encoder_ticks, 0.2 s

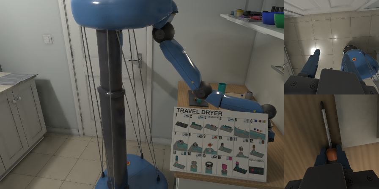R joints 66 33 53 -7 -84 77, 282 -728 837, -10 -8 -99, -61 79 0, 26. L joints 66 5 110 0 -108 -43, 241 575 921, 5 10 -99, 39 -92 -8, 58. Torso joints 738. Base. Camera -721 -939 1547, 61 67 -42, 74 -67 0
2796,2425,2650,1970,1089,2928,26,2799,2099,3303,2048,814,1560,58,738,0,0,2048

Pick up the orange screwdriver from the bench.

2796,2424,2657,1970,1083,2928,0,2799,2100,3302,2048,815,1560,58,738,0,0,2048
